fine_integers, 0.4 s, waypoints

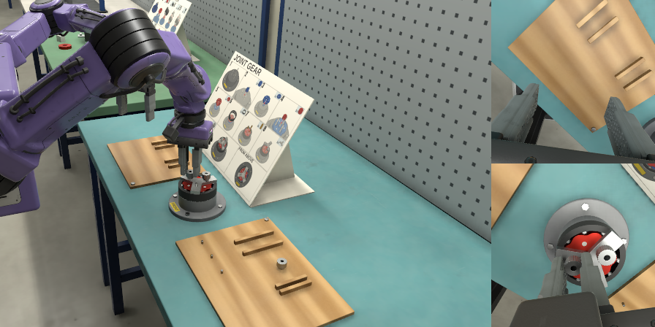R 461 -87 943, 0 0 -100, 79 -61 0, 19. L 403 173 992, 0 0 -100, 66 -76 0, 76. Base. Camera 134 -986 1490, 41 77 -48, 90 -44 6
46147,-8735,94275,-28146,-13900,-81,1950,40269,17325,99189,-29421,-10987,27,7624,0,0,0

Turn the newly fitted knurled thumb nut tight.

46173,-8700,94332,-20843,-23491,-38,3449,40170,17283,99151,-29423,-10981,-79,7624,11,4,2
